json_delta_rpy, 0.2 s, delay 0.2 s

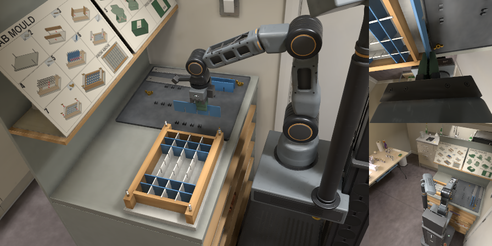R 406 26 156, 0 -1 -100, 5 -100 1, 2. Base. Camera 18 934 968, 34 -66 -67, -92 -37 -10

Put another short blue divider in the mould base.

{"arm": {"position": {"x": -0.4, "y": 47.5, "z": 1.8}, "grip": 0.00}}
